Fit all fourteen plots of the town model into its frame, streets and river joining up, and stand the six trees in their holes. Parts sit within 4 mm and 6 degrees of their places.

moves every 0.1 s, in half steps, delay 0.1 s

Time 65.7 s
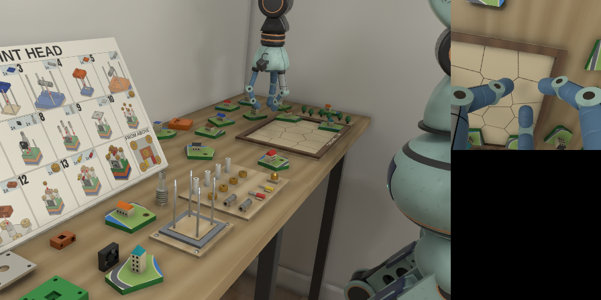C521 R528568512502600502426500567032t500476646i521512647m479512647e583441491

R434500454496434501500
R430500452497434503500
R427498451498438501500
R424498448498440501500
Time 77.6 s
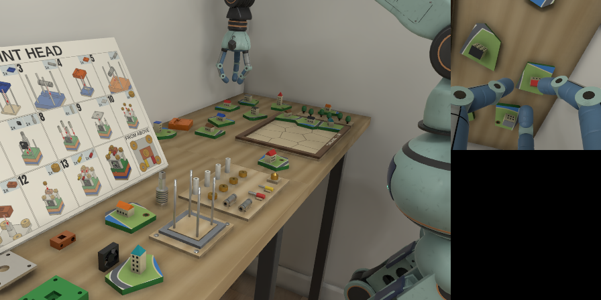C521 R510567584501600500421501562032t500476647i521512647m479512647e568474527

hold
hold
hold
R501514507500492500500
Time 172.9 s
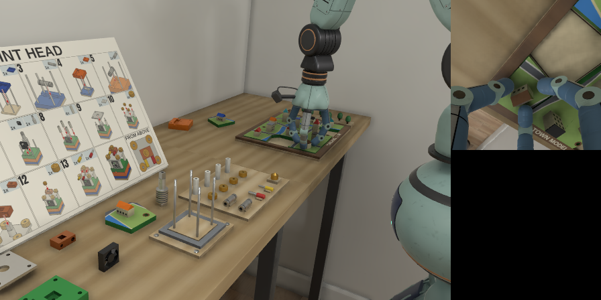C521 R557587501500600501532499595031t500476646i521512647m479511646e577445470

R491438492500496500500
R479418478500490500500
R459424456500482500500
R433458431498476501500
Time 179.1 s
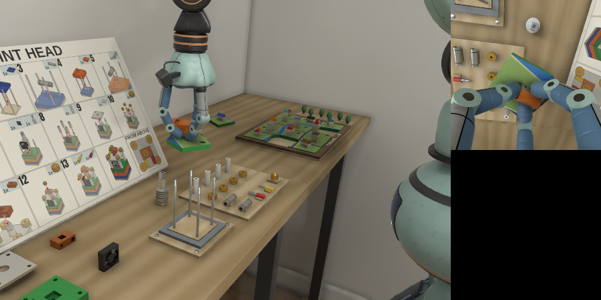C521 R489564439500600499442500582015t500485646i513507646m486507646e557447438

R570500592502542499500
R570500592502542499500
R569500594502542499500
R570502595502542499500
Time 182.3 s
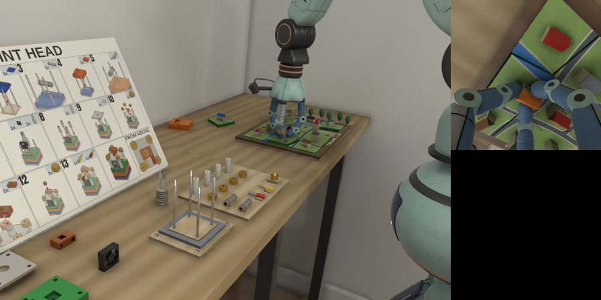C521 R544586512500600500539500592015t500485645i513508646m486507646e572450474

R500506500
R500504500
hold
hold
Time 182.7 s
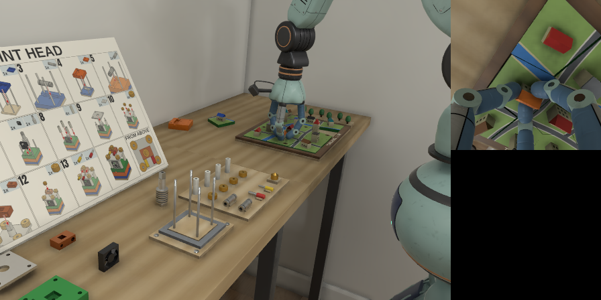C521 R544587512499600500539500592017t500484646i514508647m485508646e572451475

Rt500503499i492497497m508498497
Rt500501500i497499499m503499499
Rt500499500i501501500m499501500
Rt500497500i503502500m497502500
Rt500495500i504503500m496503500
Rt500493500i506504500m495504500
Ri505503500m496503500
hold
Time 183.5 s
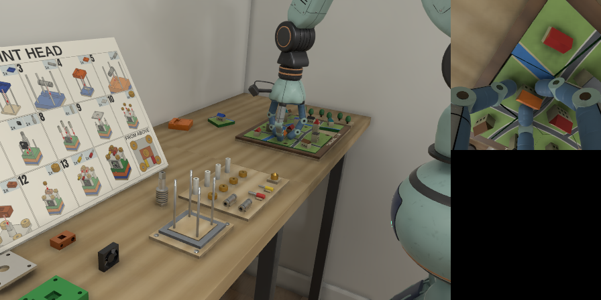C521 R544587512499600500539500592029t500477646i519512646m480511646e572451475

R500496500t500499501i501500500
R500480500
R500458500
R492430506500496500500
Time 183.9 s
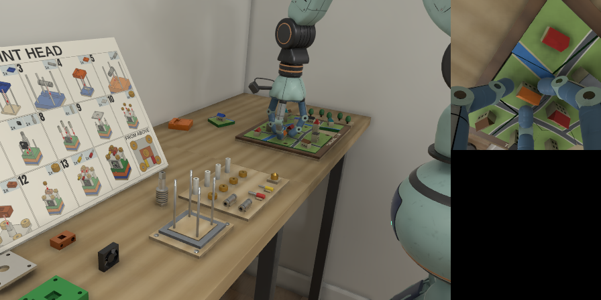C521 R544583512499600500539500592031t500476647i521512646m479512646e574448472

R481416518500492500500
R455434542500488500500
R428464567499484498500
R414484581499482498500
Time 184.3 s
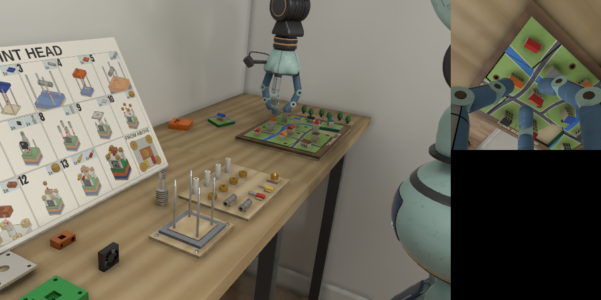C521 R537569519499600500532500595031t500476647i521512646m479512646e576445469

R413494584500482500500
R414496581501480502500
R417496578501482502500
R420498576501484502500
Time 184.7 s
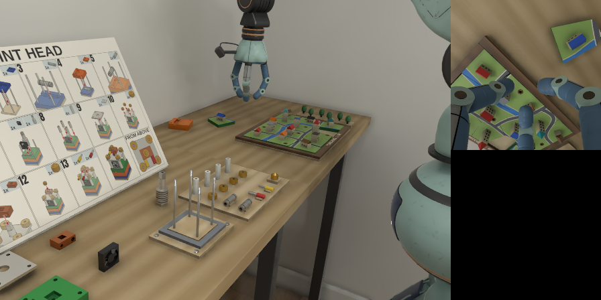C521 R516567539500600500517500599031t500476647i521512646m479512646e564461482

R425498569501486502500
R442498552501492502500
R463498533501496502500
R483498517
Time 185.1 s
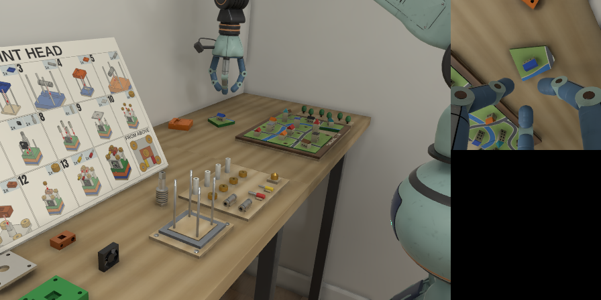C521 R504567551500600499510501600031t500476647i521512646m479512646e558476489

hold
hold
hold
R498516501
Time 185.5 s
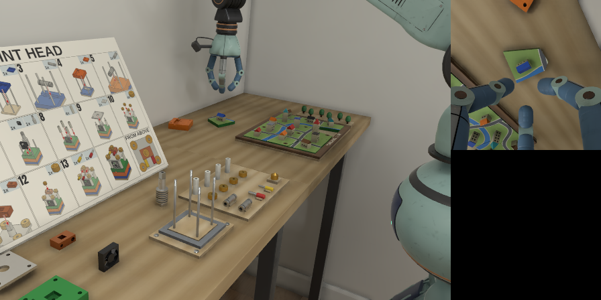C521 R503567551500600500510500600031t500476647i521512646m479512646e558477489

R498536501
R497558500500502500500
R499570498
R499564498
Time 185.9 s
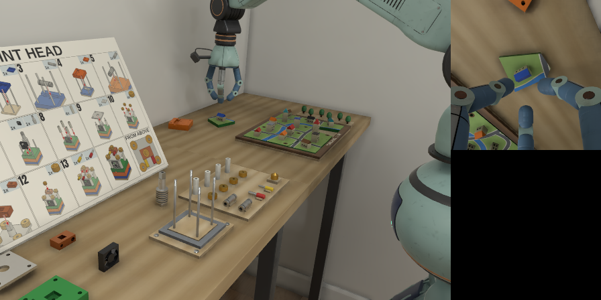C521 R503578551500600500511500599031t500476647i521512646m479512646e556482491

R500554500
R500540500
R502526499500502500500
R502512499
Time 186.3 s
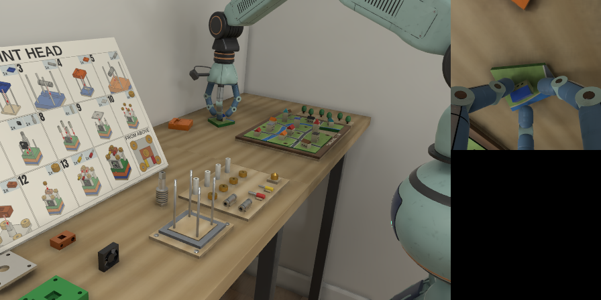C521 R503587551500600500511500599031t500476647i521512646m479512646e554486493

R500504500
hold
R500500500
Rt500505500i496498500m503498500
hold
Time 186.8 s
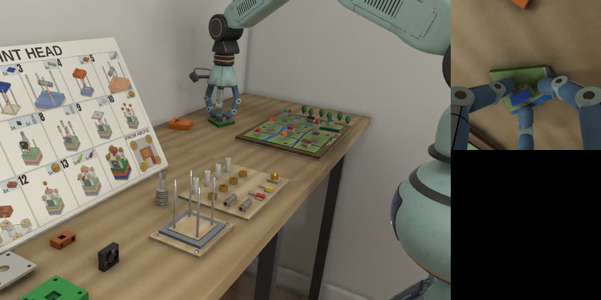C521 R503588551500600500511500599031t500477647i520512646m479512646e554487493

Rt500506500i496498500m503498500
Rt500505500i496497500m504498500
Rt500505500i496497500
Rt500505500i496497500m504498500
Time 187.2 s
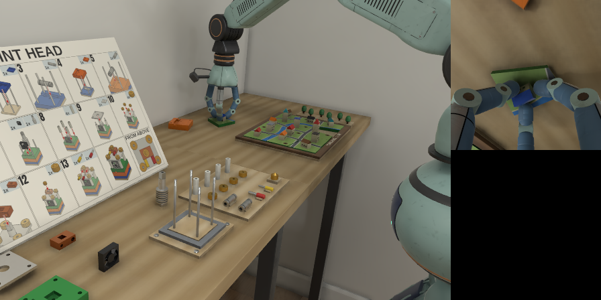C521 R503588551500600500511500599018t500484647i515508647m484510646e554487493

Rt500506500i495498500m504498500
Rt500502499i497499499m502498499
Rt500505497i493496496m506496497
Rt500508495i490494494m510494494
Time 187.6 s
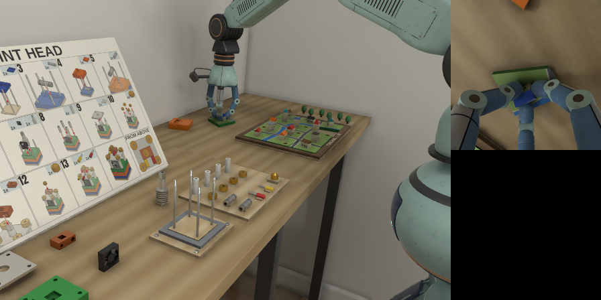C521 R503588551500600500511500599016t500486648i514508647m484509647e554487493

R500498500
R500478500t500507496i492495495
R502454499m508494496
R512428498500498500500
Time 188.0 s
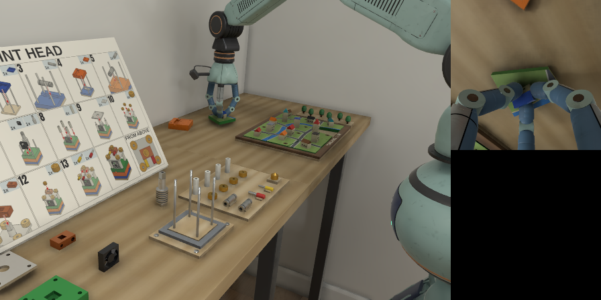C521 R503583551500600500511500599013t500487646i512507646m486509646e555484492

R527412496500494500500i493496496
R566430490500492500500
R604464482500490500500
R624486478500486500500
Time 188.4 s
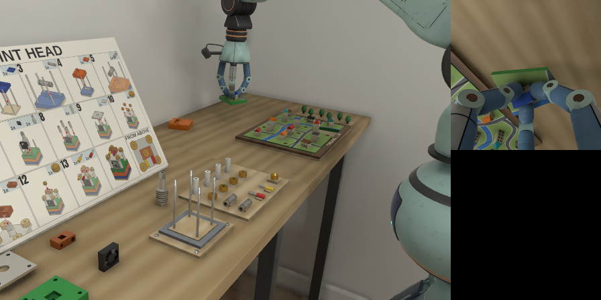C521 R517569549499600500506500600013t500487646i512507645m486509646e564467487

R624496478499486498500
R623500480499486498500
R626500477499484498500
R626500477499484498500
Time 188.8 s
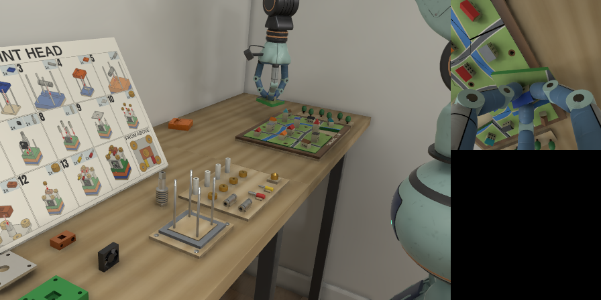C521 R544569544499600500494500600013t500487646i512507645m486509646e577453482

R623500480502486499500
R626504480502488499500
R618510481499488498500i494496497m508493495
R588538485499492498500
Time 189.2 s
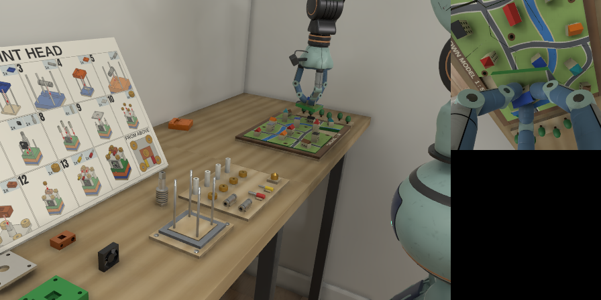C521 R568569539499600501485499599013t500487646i512507645m486509646e586447479

R556564490499494498500
R524562498
R507548499
R500524500
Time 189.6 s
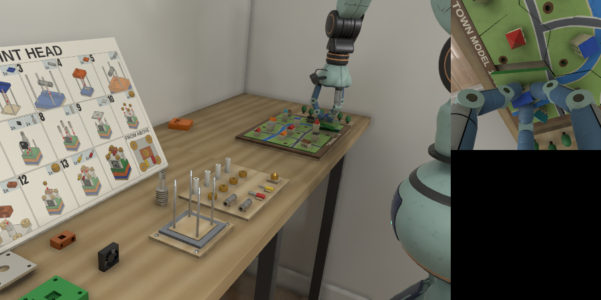C521 R579582537499600500481500598013t500487646i512507646m486509646e589450486

hold
hold
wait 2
R499500498
R499502496500502500500
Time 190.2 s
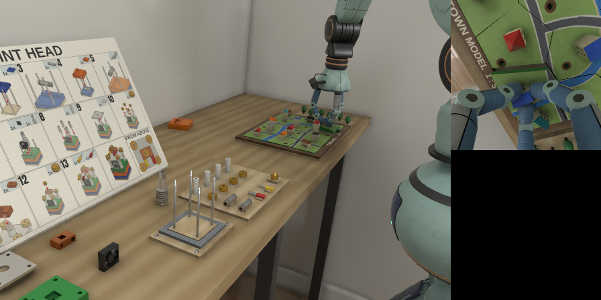C521 R579583537500600500481500598013t500487646i512507646m486509646e589451486

R502504496
R500506497
R500510500
R500510500
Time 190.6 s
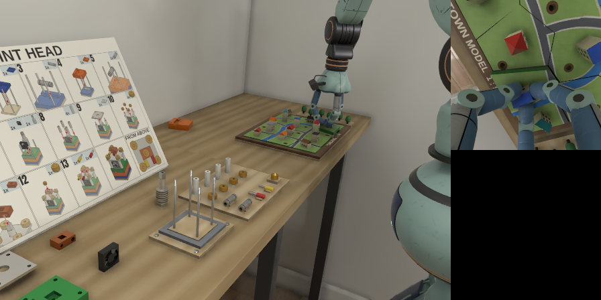C521 R579585537500600500482500598013t500487646i512507646m486509646e589451487

R500510500
R500510500
R500508500
R500504500
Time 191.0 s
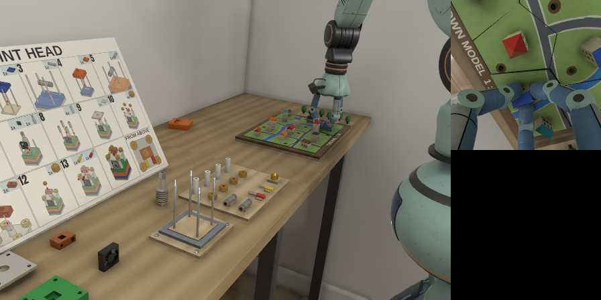C521 R579587537500600500482500598013t500487646i512507646m486509646e588453488

R499502498i495496497m508492495
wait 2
Rt500505498i498498499m505494497
hold
Rt500503499i499499500m503497499
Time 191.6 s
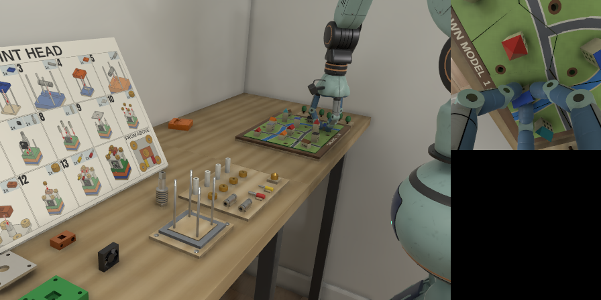C521 R579587537500600500482500598015t500486647i513507646m485509646e588453488

Rt500501500i499500500m501500500
Rt500498500i501501500m498501500
Rt500496500i503502500m496502500
Rt500491500i507504500m493503500
Rt500491500m493503500
Rt500495500i505503500m498501500
hold
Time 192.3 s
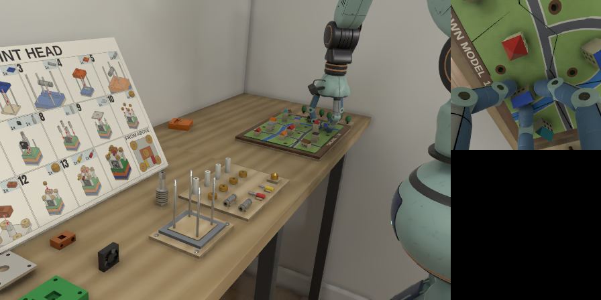C521 R579587537500600500482500598030t500477647i519511646m479512646e588453488

R500490500
R500472500
R510456512500498500500
R529444533
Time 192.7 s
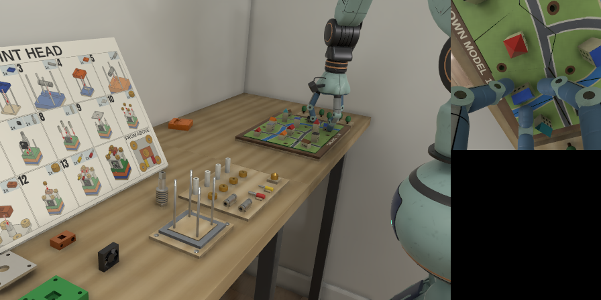C521 R579583537500600500482500598031t500476647i520512646m480512646e590450485

R551450559500496500500
R569472581500492500500
R576488590500492500500
R574494587502494499500
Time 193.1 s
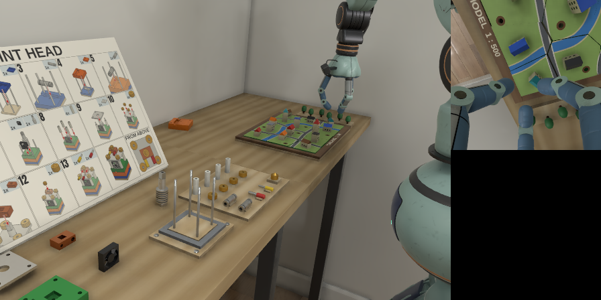C521 R591574551499600500478500597031t500476647i520512646m480512646e597452490

R562494573502496499500
R543496550
R524498529502498499500
R510500512
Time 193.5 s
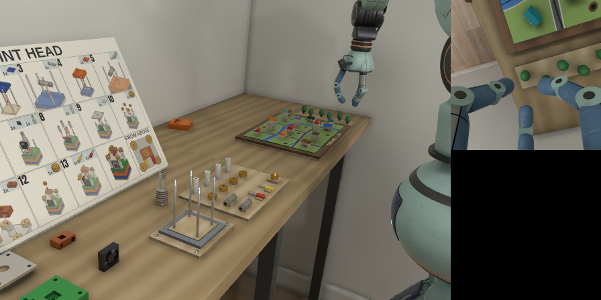C521 R604573565499600500475500597031t500476647i520512646m480512646e602457497

hold
hold
R495516494
R491536489t500504499i496498499m504498499
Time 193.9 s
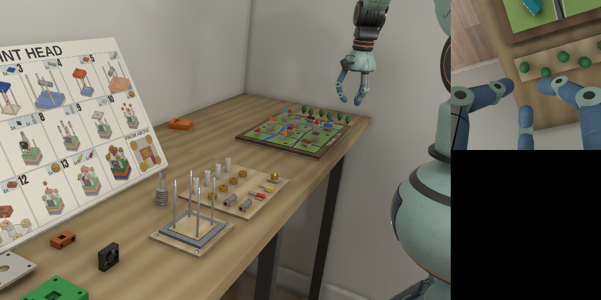C521 R604573565500600501475499597031t500476647i520512646m480512646e602457497

R491550489t500503500i498499501m502499501
R494554492t500503499i497498499m503498499
R496544495t500499500i501500500m499500500
R500530497t500499500i500500501m500500501
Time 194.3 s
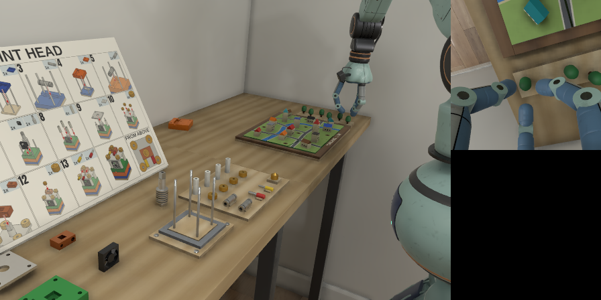C521 R602584563500600500475500597025t500480646i518510646m482510646e601462501

R500514500t500500501i500500501m499500501
R500504500
hold
hold
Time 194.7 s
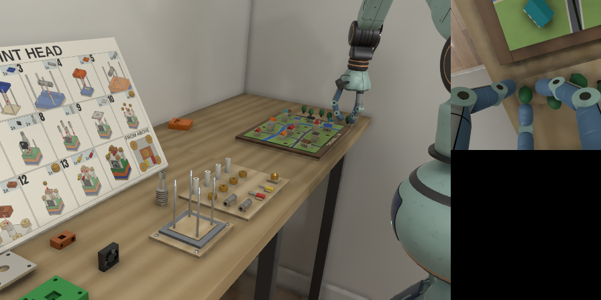C521 R602587563500600501475499597026t500479647i518510647m481510647e601462502

Rt500506500i495497500m505498500
hold
Rt500506500i495497500m505498500
Rt500506500i495497500m505497500
Rt500506500i495497500m505497500
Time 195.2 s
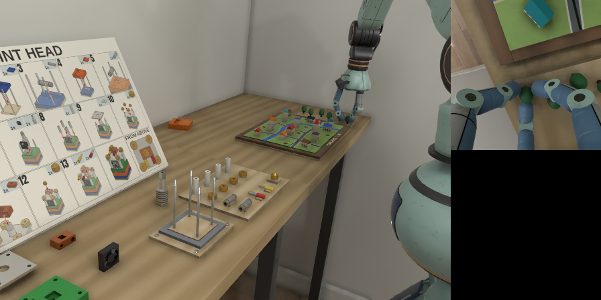C521 R602587563500600501475499597015t500486647i513507647m486508647e601462502

Rt500502499i498499499m502499499
Rt500504497i493496496m506496496
Rt500506496i491495495m508495495
R500498500i492496496
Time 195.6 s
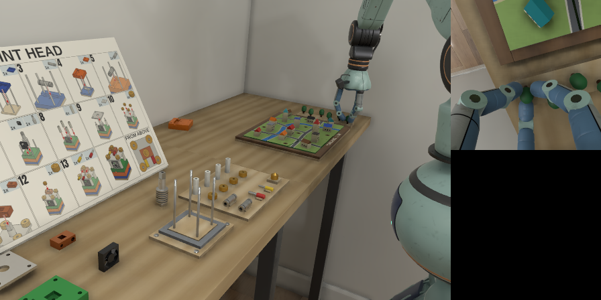C521 R602587563500600501475499597012t500487647i512507647m487508647e601462502

R500486500m507496496
R500468500
R497444497499494498500
R491428489499484498500
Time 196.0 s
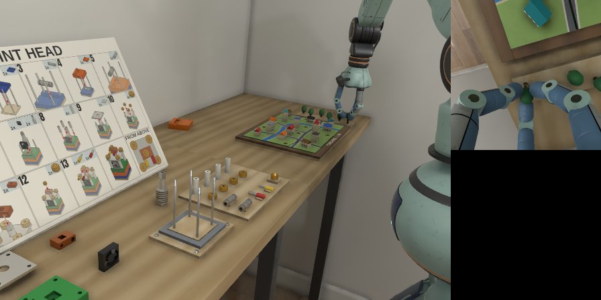C521 R602582563500600500474500597011t500487647i512507647m487508646e601459498

R469436468500468500500
R447454445498454501500
R434476432498446501500
R433494431500442500500
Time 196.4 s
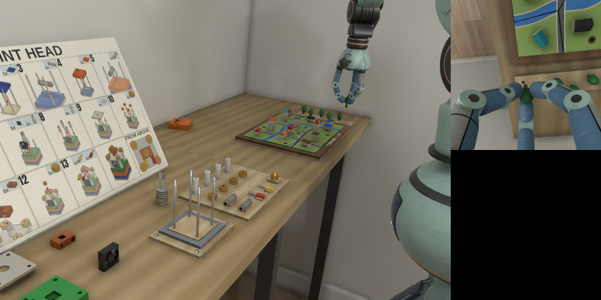C521 R596570556500600500453500588011t500487647i512507647m487508646e598451490

R434500432500438500500
R436500431497436500500
R437500433497436500500
R438500437498436501500
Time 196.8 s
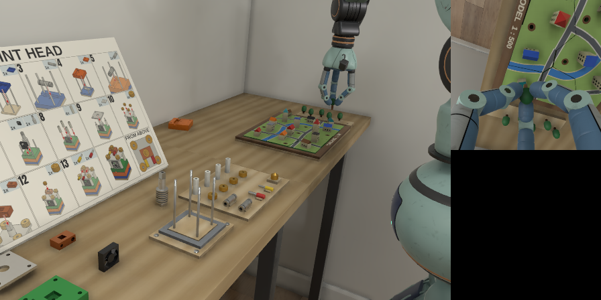C521 R579569539501600500415500553011t500487647i512507647m487508646e591445478

R438500437500436500500
R438500434500436500500
R436500434498436501500
R434500432498438501500
